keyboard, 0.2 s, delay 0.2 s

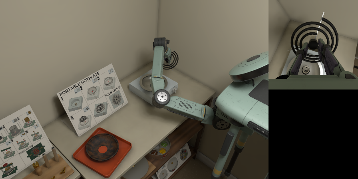R 225 1038 1511, 28 82 49, 89 -3 -46, 31. Camera 1256, 0 66 75, 100 1 0

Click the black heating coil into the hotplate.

> a30 f24 s30 k11 e1 j6 x31
